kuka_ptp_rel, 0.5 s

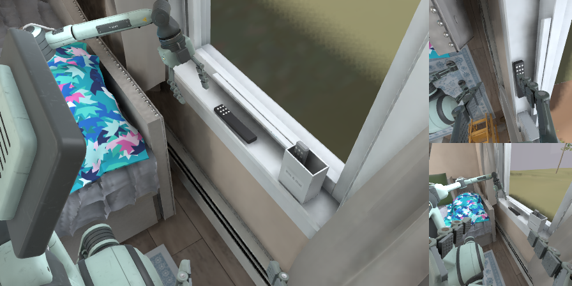R joints 14 47 50 133 -53 95 3, 334 -247 314, 39 87 -30, 86 -46 -22, 116. L joints 86 63 -74 92 -84 85 120, 603 313 108, 19 -25 -95, 98 4 19, 73. Torso joints 204. Camera 198 -405 813, 37 55 -75, 84 -55 1

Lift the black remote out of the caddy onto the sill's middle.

L: PTP_REL {A1 -0.06, A2 1.07, A3 0.23, A4 1.47, A5 0.24, A6 0.09, A7 0.44}
L: GRIP(81.7)
